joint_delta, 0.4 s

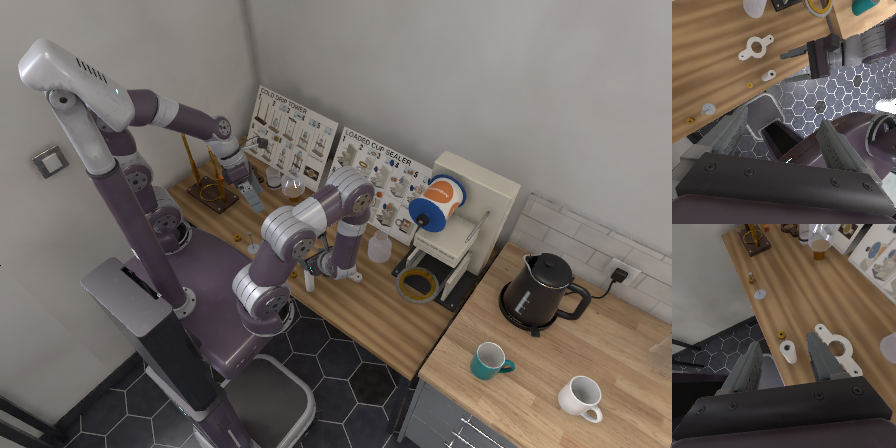R joints 15 34 35 123 -77 -48 165, 332 -93 213, 22 69 -69, 95 -31 0, 60. L joints -13 -7 -2 142 37 43 129, 280 46 437, 6 -43 -90, -62 -73 30, 94. Torso joints 917. Base. Camera -250 -652 1352, 50 40 -77, 62 -79 -1

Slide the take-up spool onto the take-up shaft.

R461603544404581475441500 L501500500500500500499500 B500500500
